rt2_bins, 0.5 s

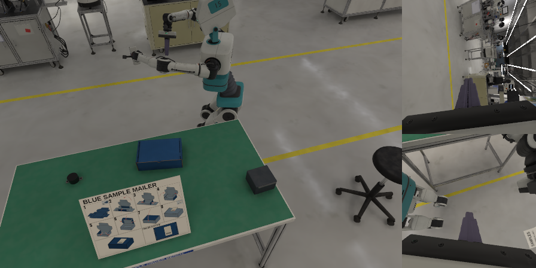R 445 -55 189, 1 42 -91, 100 -3 0, 0. L 731 -38 171, 54 -76 -37, 22 -30 93, 0. Base. Camera -166 1687 1182, 14 -68 -72, -98 -18 -1

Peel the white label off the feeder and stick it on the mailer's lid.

0 128 128 128 128 128 128 254 128 128 128 128 128 128 255 212 132 148
